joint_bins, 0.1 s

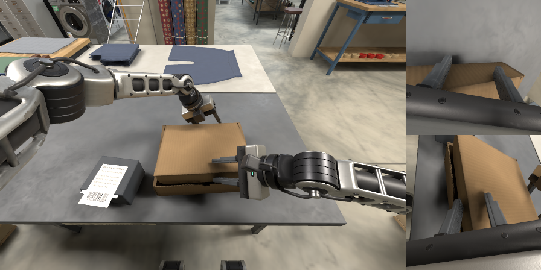R joints 39 58 -70 138 -138 38 -26, 329 -39 111, 35 74 -58, 84 3 55, 38. L joints 86 8 -114 56 -59 46 37, 563 -29 45, 9 -45 -89, 1 -89 45, 71. Torso joints 410. Base. Head 0 48. Camera 119 0 481, 67 0 -74, 0 -100 0

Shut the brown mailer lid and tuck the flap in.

128 128 128 128 128 128 128 86 128 128 128 128 128 128 128 164 128 128 128 128 128 128
